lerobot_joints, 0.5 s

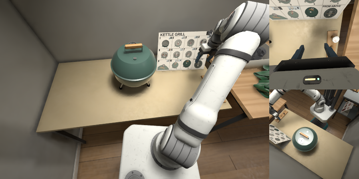R joints 26 39 82 0 58 -37, 615 -273 946, 1 0 -100, 18 -98 0, 72. Torso joints 472. Camera -6 154 1490, 54 3 -84, 6 -100 0
{"j1.pos": 26.2, "j2.pos": 38.9, "j3.pos": 82.4, "j4.pos": 0.0, "j5.pos": 58.3, "j6.pos": -36.6, "grip.pos": 65, "t1.pos": 471.8}

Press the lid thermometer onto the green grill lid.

{"j1.pos": 34.6, "j2.pos": 50.5, "j3.pos": 70.8, "j4.pos": -0.2, "j5.pos": 58.3, "j6.pos": -44.3, "grip.pos": 65, "t1.pos": 471.8}
